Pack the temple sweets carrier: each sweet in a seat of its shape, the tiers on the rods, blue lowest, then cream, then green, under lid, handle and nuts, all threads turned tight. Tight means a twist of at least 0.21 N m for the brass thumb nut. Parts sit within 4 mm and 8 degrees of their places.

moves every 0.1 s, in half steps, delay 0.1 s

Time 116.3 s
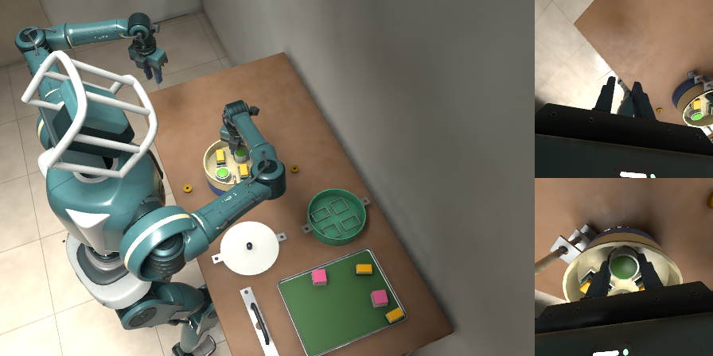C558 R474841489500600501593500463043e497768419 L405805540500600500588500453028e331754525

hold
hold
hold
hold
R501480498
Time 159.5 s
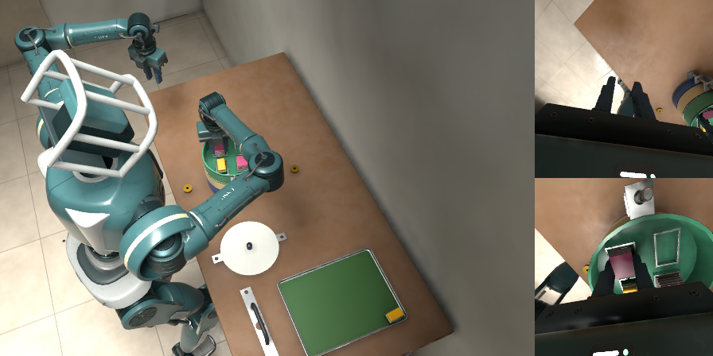C558 R458829485500600500599500515033e495763421 L405805540500600500588500453028e331754525

hold
hold
hold
R501478498
R505454494
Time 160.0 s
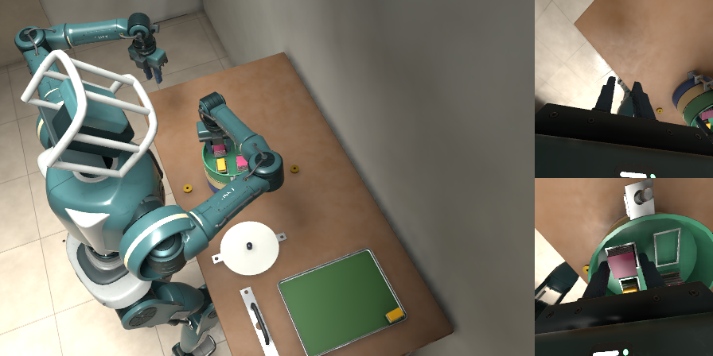C558 R458829485500600500599500515048e495763421 L405805540500600500588500453028e331754525

R518432482503504499500
R532424465501510498500
R554438445501516498500
R568466430501520498500
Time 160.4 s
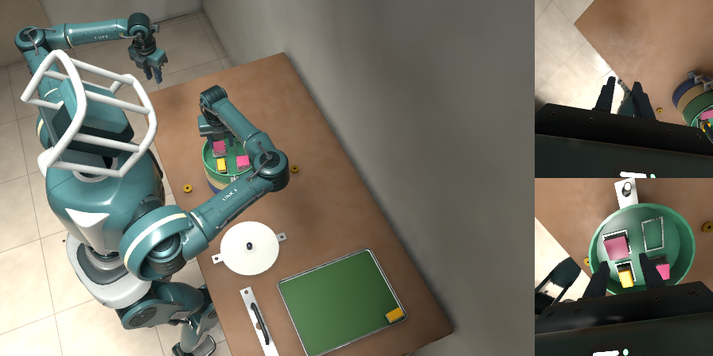C558 R461817482501600501599499512048e499756417 L405805540500600500588500453028e331754525

R579494422501522498500e553482408
R581510418502524496500e547494405
R581518418502524496500e541502400
R579522417502522496500
